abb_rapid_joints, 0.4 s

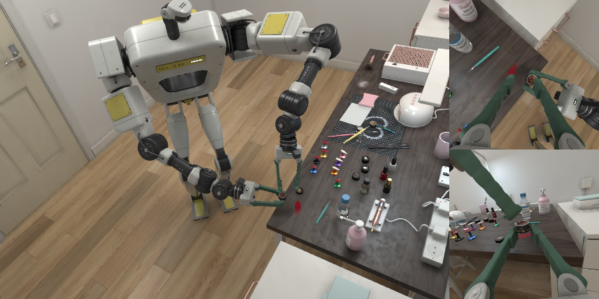R joints 70 -8 -62 46 -1 19 -151, 689 251 791, 51 86 0, 86 -51 0, 30. L joints 136 45 -123 105 -41 -14 -46, 681 281 848, 46 -18 -87, -23 -97 8, 44. Torso joints 363. Camera 1503 -38 1927, -71 9 -69, 23 96 -12
T_ROB_R: MoveAbsJ [70.3,-8.5,-62.3,45.7,-0.7,18.7,-151.4], vmax, fine, tool0;
T_ROB_R: g_MoveTo 29.8;
T_ROB_L: MoveAbsJ [135.9,44.5,-122.8,104.6,-41.1,-14.4,-46.4], vmax, fine, tool0;
T_ROB_L: g_MoveTo 44.5;
Set_torso [363.2];

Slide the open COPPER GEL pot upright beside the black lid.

T_ROB_R: MoveAbsJ [70.3,-8.5,-62.3,45.6,-0.7,18.8,-151.4], vmax, fine, tool0;
T_ROB_R: g_MoveTo 0.0;
T_ROB_L: MoveAbsJ [133.0,45.2,-123.5,103.0,-30.6,-13.2,-67.7], vmax, fine, tool0;
